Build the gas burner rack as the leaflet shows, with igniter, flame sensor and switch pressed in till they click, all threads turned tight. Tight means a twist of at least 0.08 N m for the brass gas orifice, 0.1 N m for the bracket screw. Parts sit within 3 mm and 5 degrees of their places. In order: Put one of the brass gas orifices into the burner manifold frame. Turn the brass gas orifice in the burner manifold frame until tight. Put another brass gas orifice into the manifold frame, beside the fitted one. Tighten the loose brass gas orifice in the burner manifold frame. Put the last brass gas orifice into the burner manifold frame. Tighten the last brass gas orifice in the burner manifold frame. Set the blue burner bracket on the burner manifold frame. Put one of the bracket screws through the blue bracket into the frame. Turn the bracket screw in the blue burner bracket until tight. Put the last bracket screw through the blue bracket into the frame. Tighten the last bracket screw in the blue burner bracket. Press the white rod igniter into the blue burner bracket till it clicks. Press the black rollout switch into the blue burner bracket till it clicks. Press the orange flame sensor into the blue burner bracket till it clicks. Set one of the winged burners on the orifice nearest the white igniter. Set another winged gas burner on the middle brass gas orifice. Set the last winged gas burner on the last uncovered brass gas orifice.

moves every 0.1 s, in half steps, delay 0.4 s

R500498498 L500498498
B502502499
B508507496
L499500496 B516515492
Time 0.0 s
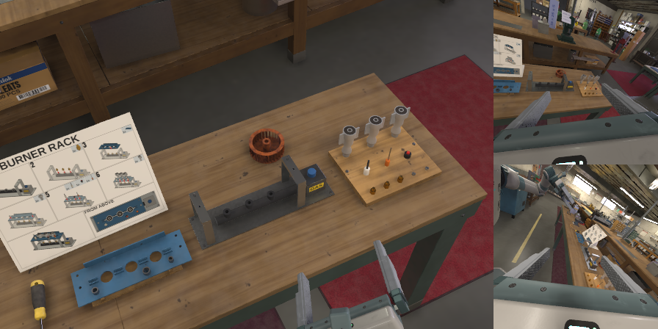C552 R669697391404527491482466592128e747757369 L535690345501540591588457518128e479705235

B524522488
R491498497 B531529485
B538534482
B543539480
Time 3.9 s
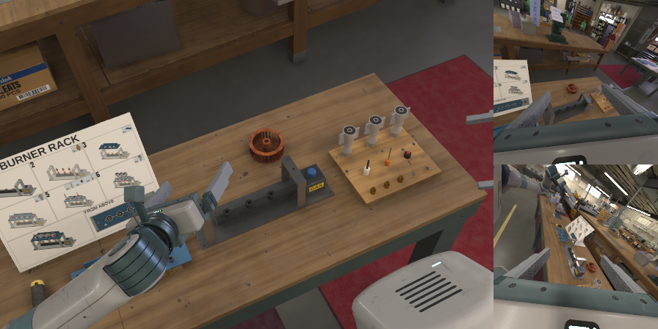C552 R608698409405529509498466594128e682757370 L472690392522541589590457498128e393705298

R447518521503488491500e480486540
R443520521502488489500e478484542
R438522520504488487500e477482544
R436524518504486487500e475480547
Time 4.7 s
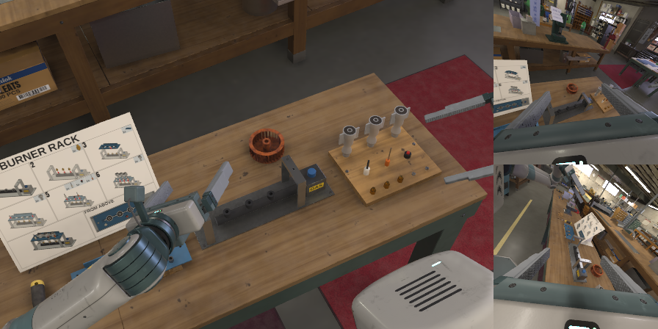C552 R592704416408539497482465592128e676753383 L472690392521541589590457498128e393705298

R434538515507486479500e473464547
R435542513509486478500e475462545
R437544514509486478500e476462542
R441548512510486476500e476460542
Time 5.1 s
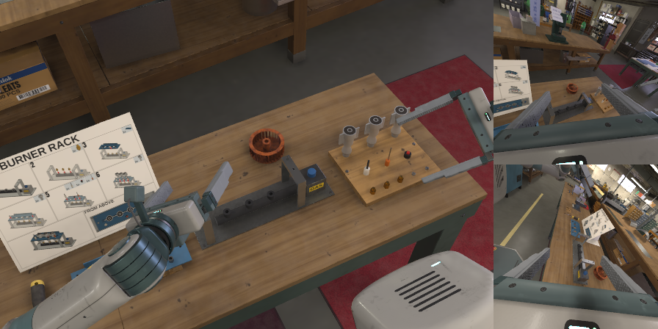C552 R580709419412547490471465589128e672749391 L472690392521541589590457498128e393705298

R445550513510486474500e476456542
R451552512512486474500e476454540
R458554513512486474500e478452538
R463556512512486474500e477452536
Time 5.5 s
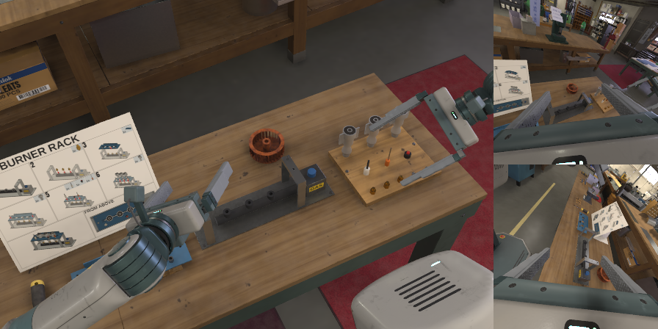C552 R570717422420558484459466584128e667743398 L472690392521541589590457498128e393705298

R472558515514488471500e479450534
R478560516514488471500e479448532
R486560516514490471500e482450527
R493560517514490471500e484450525
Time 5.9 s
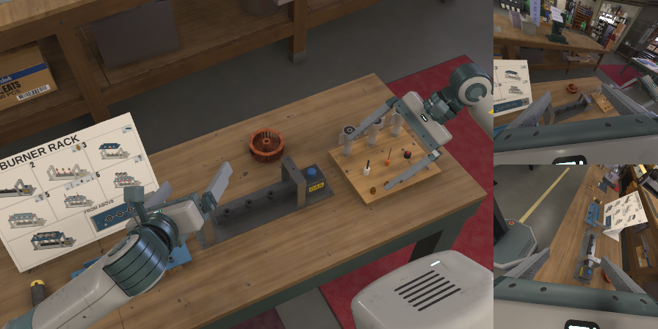C552 R561726424432571482446468578128e663735405 L471690392521541589590457498128e393705298

R499558518514490471500e487450522
R507556521514490471500e487452520
R514554524514492471500e489454518
R520552525512492472500e490456516
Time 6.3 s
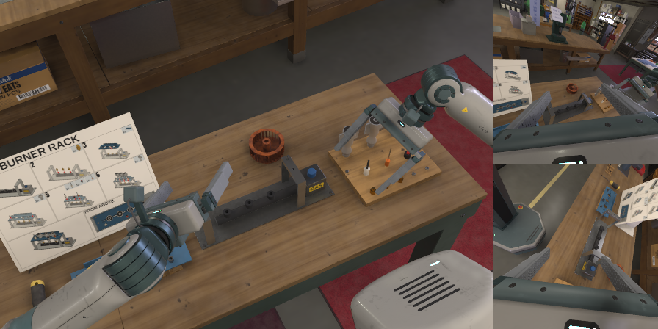C552 R558736427445582483436472572128e661727410 L471690392522541589590457498128e393705298

R524550524512492472500e488454516
R530546523512494474500e494456511
R532542525512494474500e492456511
R536538525510496476500e497462507
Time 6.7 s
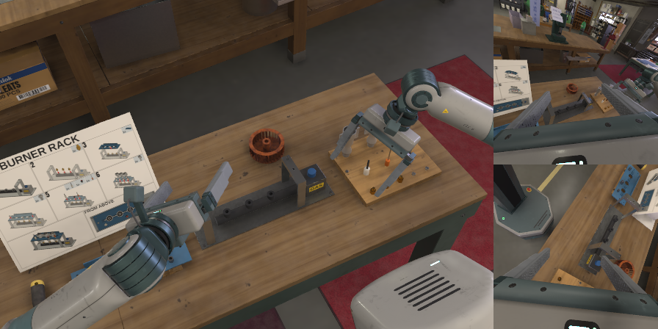C552 R558746431460591487428479566128e659719413 L471690392522541589590457498128e393705298

R538534524510496476500e497460507
R538532524509496478500e499468504
R538528522509496480500e497468505
R538524520507496481500e495474505
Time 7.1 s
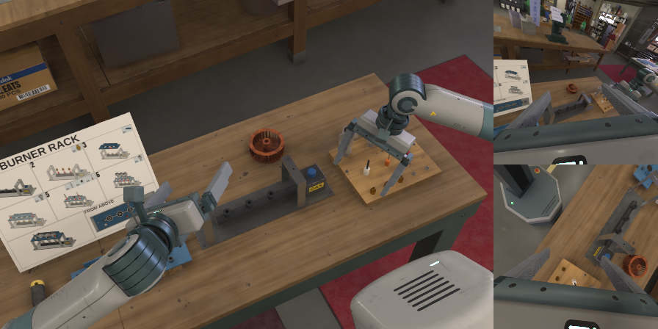C552 R563754435475596491423486562128e658712415 L471690392522541589590457498128e393705298

R535520519507496483500e495472505
R533516517506498485500e498478502
R531514515506498487500e496482503
R526510512504498489500e496482503
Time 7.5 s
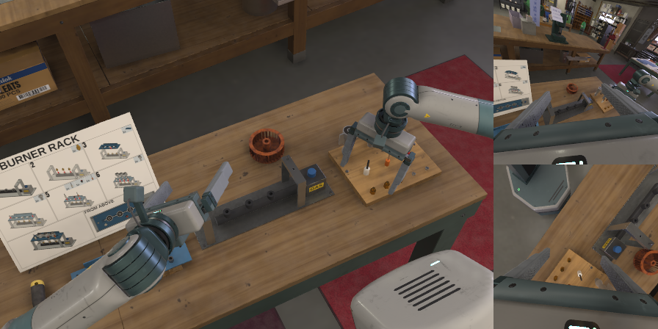C552 R569759439487599495420493560128e658706416 L471690392522540589590457498128e393705298

R522508509503500491500e496484503
R517506507503500493500
R511502504
hold
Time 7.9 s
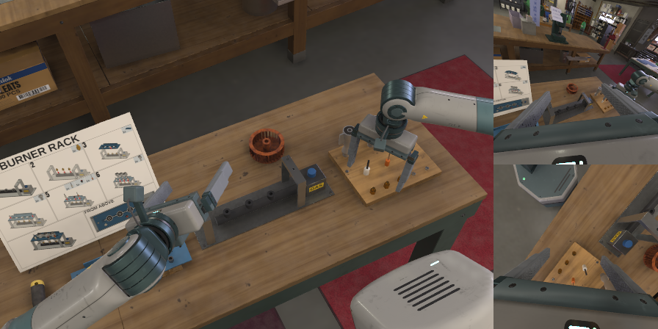C552 R575762442496600498419498558128e658702416 L471690392522540589590457498128e393705298

R504500499
hold
R502498498
hold
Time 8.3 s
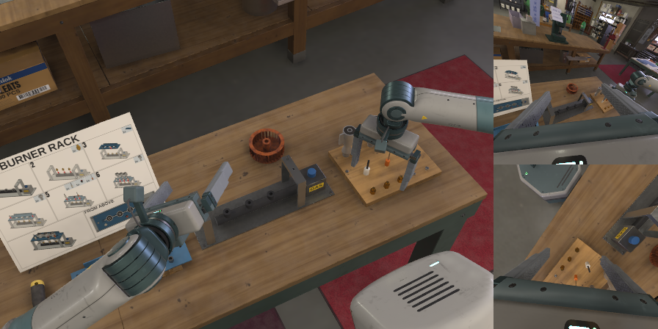C552 R577763444499600500419500558128e658699416 L471690392522541589590457498128e393705298

hold
hold
hold
R499496496
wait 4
R502498498
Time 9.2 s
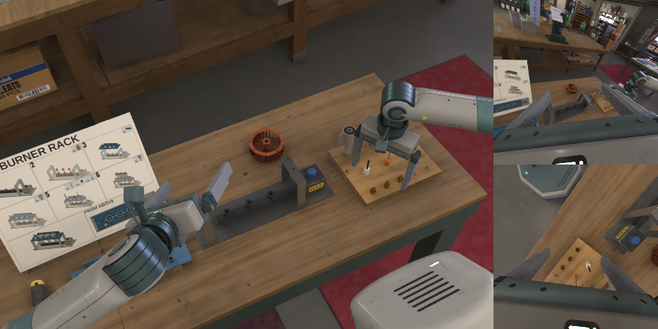C552 R577763444500600500419500558128e658699416 L471690392522541589590457498128e393705298

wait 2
R500520502500500498460
R499544506500500498460
R500572512500500498460
R500586514500500500460
R500586512500500500460
R499578508502500500482
R499564504
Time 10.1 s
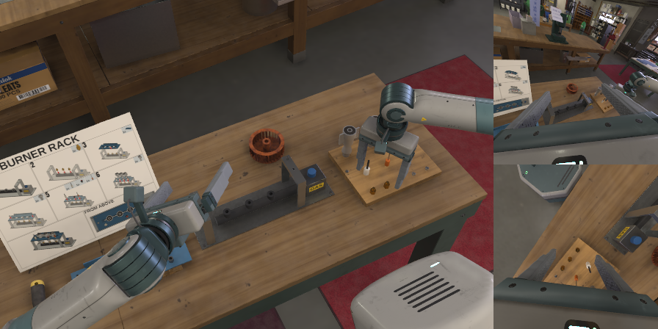C552 R577766444500600500419500558088e658701416 L471690392522540589590457498128e393705298

R500550502
R502530500
hold
hold
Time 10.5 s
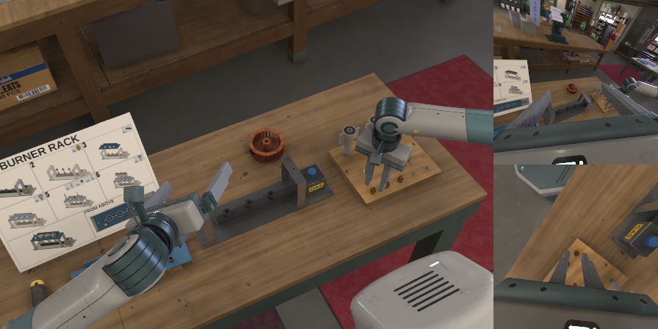C552 R577780446501600499419501558030e656707417 L471690392522541589590457498128e393705298

R500498498
R500498498500500500470
hold
hold
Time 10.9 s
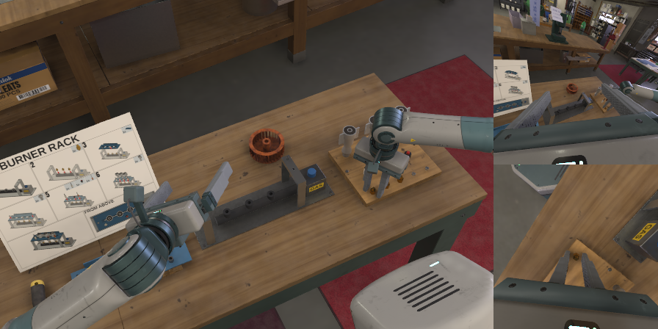C552 R577787447501600500419501558030e656710417 L471690392522541589590457498128e393705298

hold
hold
hold
R500472498500490502500e498482502 L491508497493494485492
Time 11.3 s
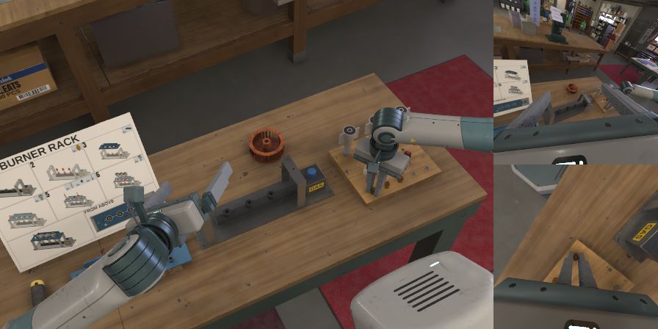C552 R577787447501600500419501558013e656710417 L471690392522541589590457498128e393705298

R496444499500480502500 L482520499486488466500
R479408497500464500500 L467534497477478443500
R455390495500452500500 L457544497468470426500
R416388495500442498500 L447554498462462413500
R384400495500438498500 L441560499456458406500
R359416490500438498500 L439562500452454404500
